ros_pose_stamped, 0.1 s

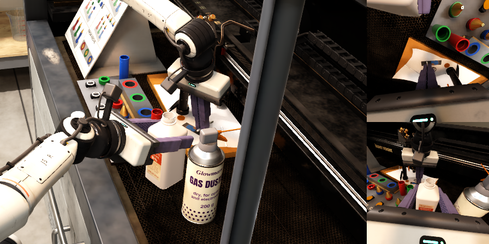R 569 63 106, 64 67 -37, 72 -69 0, 60. L 633 204 36, 16 25 -96, -85 53 0, 2. Base. Camera 559 -793 726, 2 82 -57, 100 3 8
right_pose: {position: {x: 0.5687, y: 0.0626, z: 0.1058}, orientation: {x: -0.761, y: -0.324, z: -0.517, w: 0.221}}
right_gripper: {position: 0.0601}
left_pose: {position: {x: 0.6333, y: 0.2041, z: 0.0355}, orientation: {x: -0.477, y: 0.866, z: 0.072, w: 0.130}}
left_gripper: {position: 0.0015}
base: {forward: 0.0000, left: 0.0000, turn_left: 0.000}

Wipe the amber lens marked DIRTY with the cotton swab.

right_pose: {position: {x: 0.5688, y: 0.0627, z: 0.1057}, orientation: {x: -0.761, y: -0.323, z: -0.517, w: 0.222}}
right_gripper: {position: 0.0480}
left_pose: {position: {x: 0.6333, y: 0.2041, z: 0.0351}, orientation: {x: -0.477, y: 0.866, z: 0.072, w: 0.129}}
left_gripper: {position: 0.0000}
